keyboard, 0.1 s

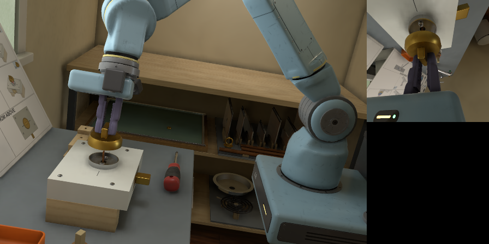R -87 261 672, -2 93 -36, 100 0 -5, 10. Camera 411, 5 33 94, 99 -16 0

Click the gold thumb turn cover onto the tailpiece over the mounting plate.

> f7 x10
